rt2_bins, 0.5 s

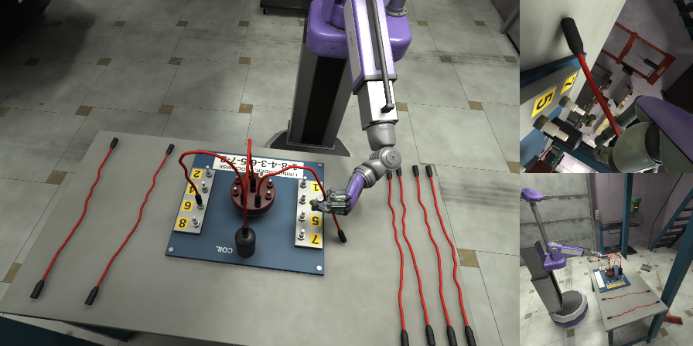R 697 -69 115, 12 -98 -17, 99 11 2, 0, tips 17 46 123, 24 57 122, 7 49 124, -9 31 78, -18 32 70. Base. Camera 1114 -183 823, -57 -5 -82, -12 99 2

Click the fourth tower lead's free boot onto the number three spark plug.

0 128 128 128 128 128 128 255 128 128 128 128 125 127 128 128 128 128 128 128 128 128 128 128 128 128
